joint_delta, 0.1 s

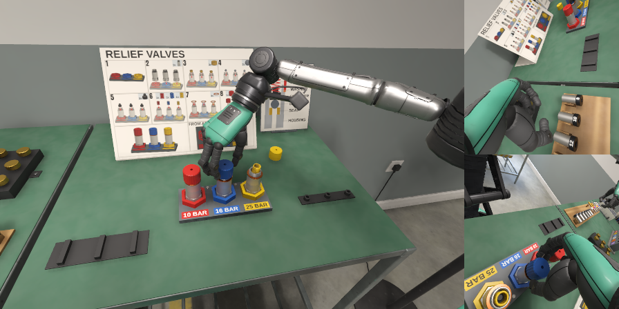R joints 102 53 -93 89 128 -79 -77, 487 -170 104, 0 1 -100, -33 94 1, 41, tips 15 19 124, 24 75 126, 7 75 125, -10 40 66, -21 39 59. L joints 116 75 -101 86 122 -71 -51, 522 361 152, 0 0 -100, -51 86 0, 13, tips 17 -27 107, 17 -67 108, 6 -43 74, -10 -41 66, -22 -40 59. Torso joints 222. Base. Head -22 31. Camera 151 -34 433, 71 -32 -63, -37 -93 6

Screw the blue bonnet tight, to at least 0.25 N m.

R501402494390515343287501t500500500i500500500m500500500r500500500l500500500 L500500500500501500500500i500500500m500500499r500500500l500500500 B500500500 E501500
